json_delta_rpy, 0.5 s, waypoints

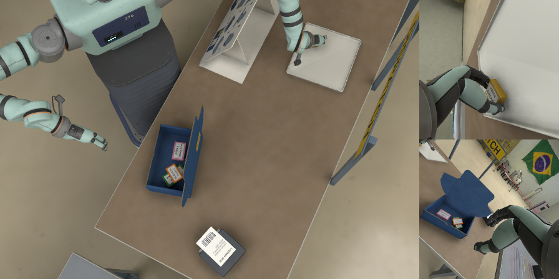R 428 -239 1114, 11 9 -99, 76 64 14, 50, tips 13 8 104, 17 70 105, 4 71 105. L 335 648 799, -45 15 -88, -32 -95 0, 47, tips 13 -7 105, 18 -67 105, 3 -67 105. Base. Camera 988 -50 2422, -29 9 -95, 47 88 -6

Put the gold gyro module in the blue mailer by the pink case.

{"right": {"position": {"x": -0.1, "y": 0.1, "z": 0.1}, "grip": 0.62, "index": {"index_x": 0.0, "index_y": -0.2, "index_z": 0.0}, "middle": {"middle_x": 0.0, "middle_y": -0.2, "middle_z": 0.0}}, "left": {"position": {"x": 0.2, "y": 0.8, "z": 31.2}, "grip": 0.39, "thumb": {"thumb_x": 0.3, "thumb_y": -10.0, "thumb_z": -1.2}, "index": {"index_x": 0.0, "index_y": 6.0, "index_z": -1.0}, "middle": {"middle_x": -0.2, "middle_y": 4.9, "middle_z": -1.2}}, "base": {"forward": 0.1, "left": 0.0, "turn_left": 0.0}}
